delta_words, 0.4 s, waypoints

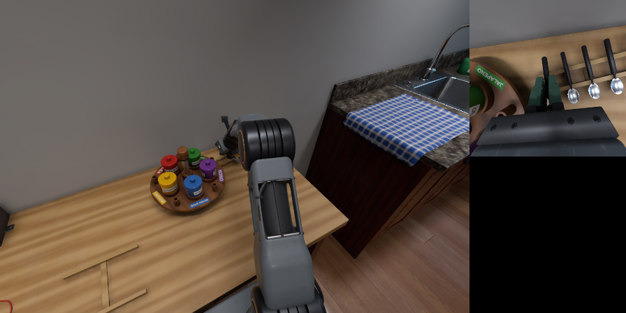R -43 589 710, -31 82 49, 85 1 52, 8. Base. Camera 660, 0 66 75, 100 0 0

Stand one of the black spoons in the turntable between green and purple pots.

R right 11 up 30 near 11 tipnear 16 cw 18 tipright 6 close 8 B500500500
